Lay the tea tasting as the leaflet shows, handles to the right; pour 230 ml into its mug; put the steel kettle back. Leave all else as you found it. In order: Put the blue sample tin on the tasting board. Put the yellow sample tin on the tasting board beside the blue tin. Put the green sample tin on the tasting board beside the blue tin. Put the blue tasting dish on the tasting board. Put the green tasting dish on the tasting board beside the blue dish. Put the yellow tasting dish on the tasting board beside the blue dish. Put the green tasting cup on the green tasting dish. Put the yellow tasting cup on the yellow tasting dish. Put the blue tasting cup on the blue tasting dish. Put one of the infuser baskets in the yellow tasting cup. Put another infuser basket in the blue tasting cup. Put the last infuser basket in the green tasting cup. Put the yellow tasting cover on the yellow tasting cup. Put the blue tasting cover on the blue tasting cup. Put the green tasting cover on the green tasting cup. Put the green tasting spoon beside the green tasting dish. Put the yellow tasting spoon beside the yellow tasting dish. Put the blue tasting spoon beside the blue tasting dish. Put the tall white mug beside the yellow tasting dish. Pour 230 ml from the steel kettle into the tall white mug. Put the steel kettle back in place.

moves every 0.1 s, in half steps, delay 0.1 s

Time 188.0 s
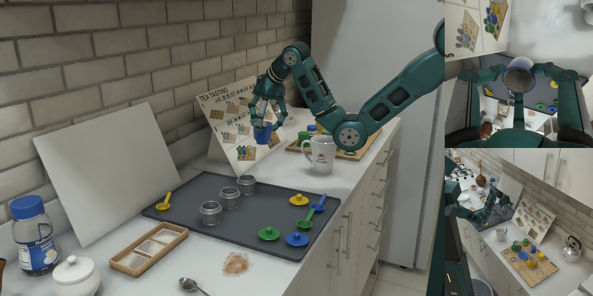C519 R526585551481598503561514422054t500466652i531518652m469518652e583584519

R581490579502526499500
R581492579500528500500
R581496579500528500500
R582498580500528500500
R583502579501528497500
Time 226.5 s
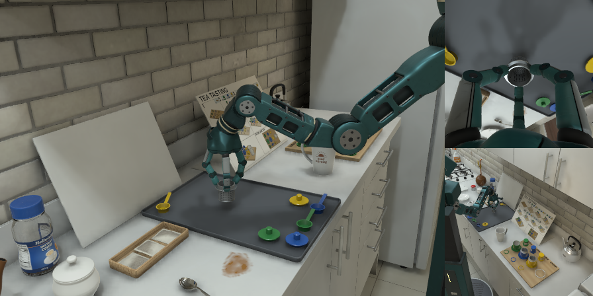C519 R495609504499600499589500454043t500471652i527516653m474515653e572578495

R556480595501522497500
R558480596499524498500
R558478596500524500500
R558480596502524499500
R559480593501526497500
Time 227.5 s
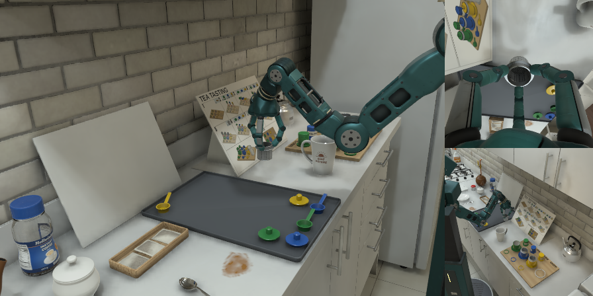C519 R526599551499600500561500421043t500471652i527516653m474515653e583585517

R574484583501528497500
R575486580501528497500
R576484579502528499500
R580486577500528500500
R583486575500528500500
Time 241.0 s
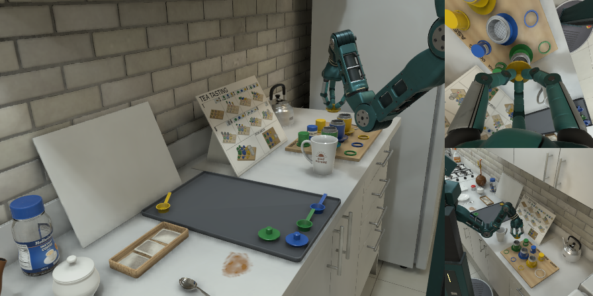C519 R595585606500600504488504401011t500486652i512507652m489506652e608581548

R557518601496520501500
R551516603502516499500
R550520604503516501500
R548522602503514501500
R544522596503512501500
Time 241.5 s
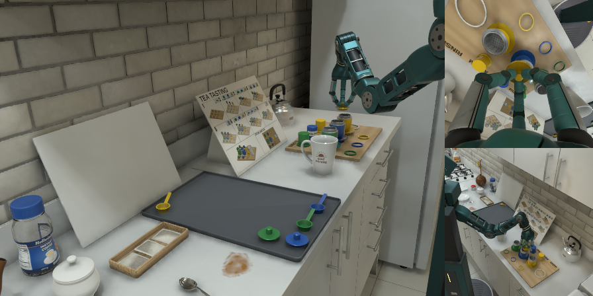C519 R610590632499600499472499404011t500486652i512507652m489506652e617571561

R533522572504508499500
R520522544504504499500
R507514522
hold
R497500499
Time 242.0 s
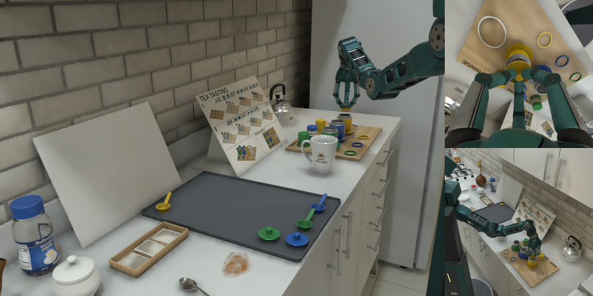C519 R617595646500600500467500406011t500486652i512507652m489506652e621562568

hold
hold
R498502501
R497506499501500502500
R497508499501500504500
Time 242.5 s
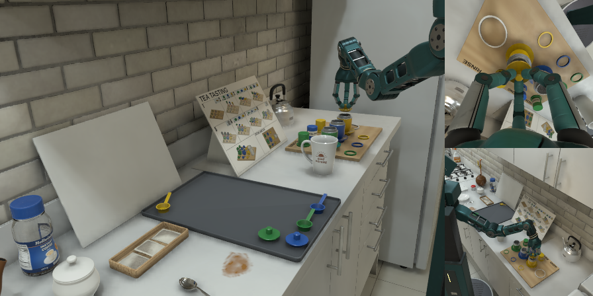C519 R616596646500600501467501406011t500486652i512507652m489506652e621562568

R499510498
R500510500
R500510500
R500510500
R502510499
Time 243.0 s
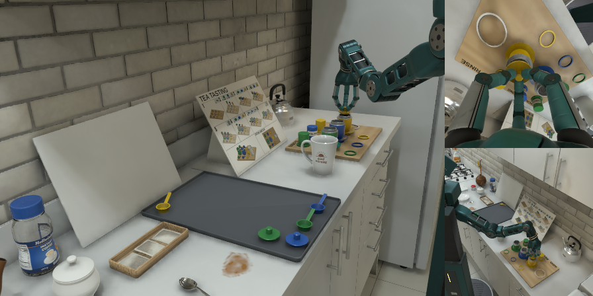C519 R616598646498600501467500406011t500486652i512507652m489506652e622563567

R502510499
R500510500
R500510500
R499510498
hold
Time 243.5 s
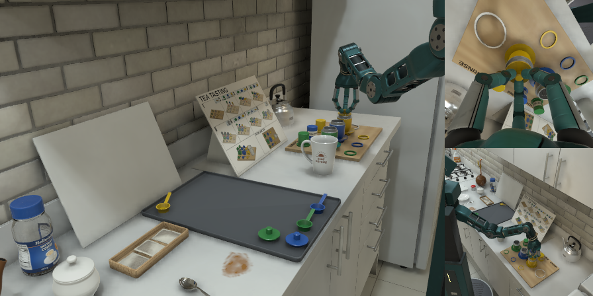C519 R616601646498600501467500406011t500486652i512507652m489506652e622565567

hold
R500500500
hold
Rt500506498i492495496m509495496
Rt500502499i497498499m503498499
Rt500499500i501500500m499500500
Rt500499500i501501500
Rt500498499i502501499m498501499
Rt500498500i502501500
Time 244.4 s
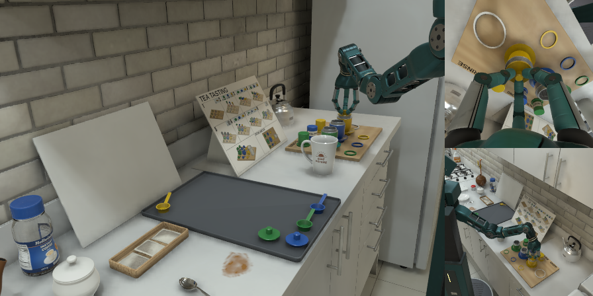C519 R616602645498600501467500406014t500484653i514508652m487507653e622565567

Rt500494500i505503500m494504500
hold
hold
hold
R500496500
R500480500
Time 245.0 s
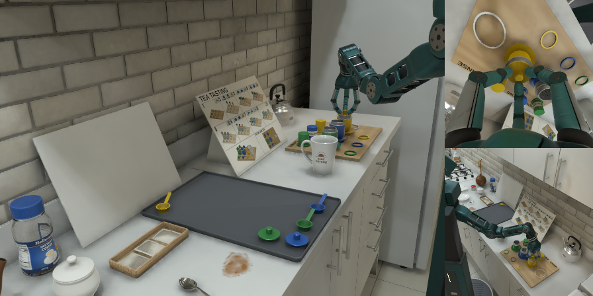C519 R616602645498600501467500406027t500478653i519511652m481511653e622565566

R498460494
R489450469500498500500
R475454440500494500500
R464472413500490500500
R457488399499488498500
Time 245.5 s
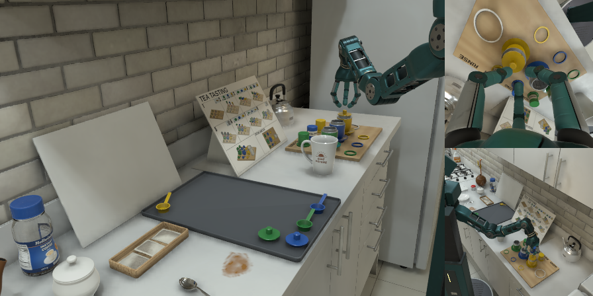C519 R614593640498600501468501405027t500478653i519511652m481511653e620567565

R454498391497486499500
R454500391497484499500
R455500393497482499500
R455500393497482499500
R449496397504478499500
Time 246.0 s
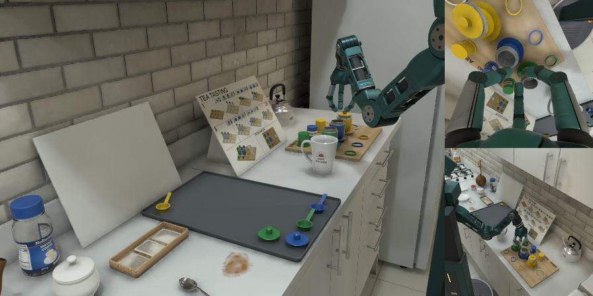C519 R602591613498600502481501402027t500478653i519511652m481511653e615581551

R441492400513474501500
R435490402516470502500
R435490402516468502500
R433494403514466503500
R436496403512466504500
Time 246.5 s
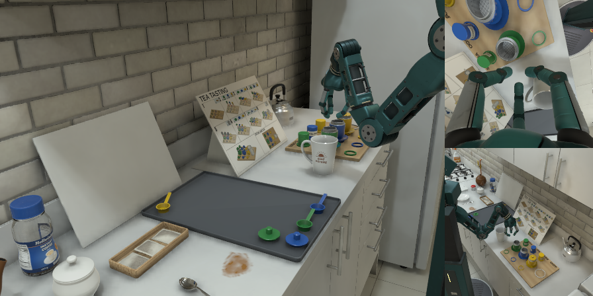C519 R587589589496599512504512401027t500478653i519511652m481511653e608590535

R438500402509466503500
R439502401507466503500
R442508402503466501500
R445514402499466498500
R448522403495464496500
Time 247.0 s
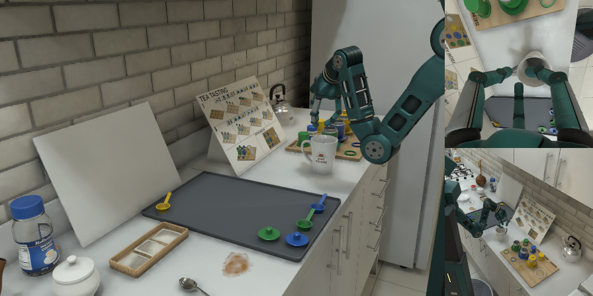C519 R570589564489598519533521408027t500478653i519511652m481511653e604596519

R449524402494464494500
R454524398495464496500
R458522396495466496500
R463520393495466496500
R465518393495464496500
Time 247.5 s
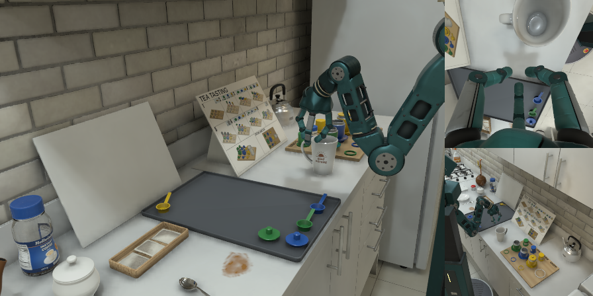C519 R558595538489599512560517422027t500478653i519511652m481511653e604599506

R470518393494464499500
R473516391494464499500
R478518390492466496500
R483522391493466493500
R486530392494468487500
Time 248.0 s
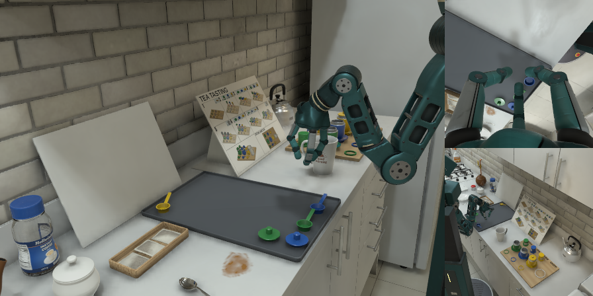C519 R550599510489599505582512444027t500478653i519511652m481511653e605600496

R487534393495468484500
R482534392497468488500
R474530395497470492500
R467528395498472497500
R460526397499472498500
